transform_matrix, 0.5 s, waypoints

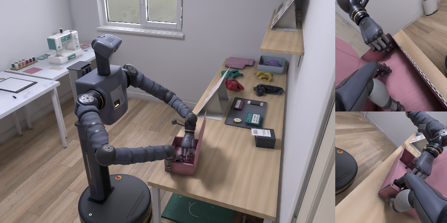R 481 -118 30, 0 -1 -100, -11 99 -1, 4, tips 15 39 123, 21 58 124, 4 58 125, -12 59 120, -28 58 109. L 518 38 15, 1 -2 -100, -11 99 -2, 91, tips 15 8 124, 21 -97 126, 4 -99 124, -13 -99 122, -28 -99 105. Base. Camera 906 -1247 1085, -31 81 -50, 93 36 -1
right matrix: -0.994 -0.107 -0.001 0.481 -0.107 0.994 -0.005 -0.118 0.001 -0.005 -1.000 0.030; gripper: 0.004; thumb: 0.015 0.039 0.123; index: 0.021 0.058 0.124; middle: 0.004 0.058 0.125; ring: -0.012 0.059 0.120; little: -0.028 0.058 0.109
left matrix: -0.993 -0.115 0.014 0.518 -0.115 0.993 -0.016 0.038 -0.012 -0.017 -1.000 0.015; gripper: 0.091; thumb: 0.015 0.008 0.124; index: 0.021 -0.097 0.126; middle: 0.004 -0.099 0.124; ring: -0.013 -0.099 0.122; little: -0.028 -0.099 0.105
base: 0.000 0.000 0.000

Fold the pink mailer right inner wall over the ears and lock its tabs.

right matrix: -0.961 -0.141 -0.240 0.484 -0.140 0.990 -0.023 -0.117 0.241 0.011 -0.971 0.038; gripper: 0.000; thumb: 0.017 0.050 0.120; index: 0.021 0.053 0.123; middle: 0.005 0.055 0.124; ring: -0.012 0.058 0.120; little: -0.028 0.057 0.109
left matrix: -0.993 -0.116 0.000 0.516 -0.116 0.993 -0.001 0.043 0.000 -0.001 -1.000 -0.004; gripper: 0.088; thumb: 0.015 0.005 0.124; index: 0.021 -0.098 0.125; middle: 0.004 -0.098 0.125; ring: -0.013 -0.100 0.122; little: -0.028 -0.100 0.105
